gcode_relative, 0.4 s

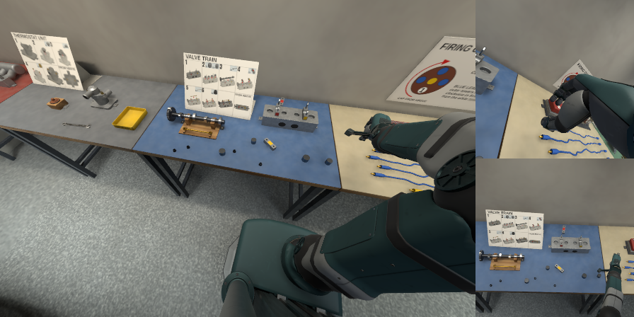R 549 -183 212, 37 -15 -92, 85 -34 40, 38, tips 15 21 124, 21 73 125, 4 75 125. Base. Camera 7 191 680, 52 14 -84, 26 -97 0

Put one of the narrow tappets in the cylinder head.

G91 G1 X-22.9 Y32.5 Z-71.6 A0.8 B1.9 C2.7 S43.8
M100 (middle) 0.0 0.5 -0.5
